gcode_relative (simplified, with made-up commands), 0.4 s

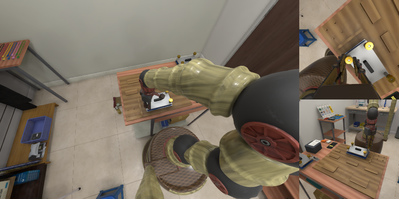R 346 117 100, 0 0 -100, 85 -52 0, 25. Camera 38 178 760, 46 -10 -88, -21 -98 0

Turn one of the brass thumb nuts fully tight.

G91 G1 X0.2 Y-0.1 Z0.9 A0.0 B-0.1 C-42.9 S15.5
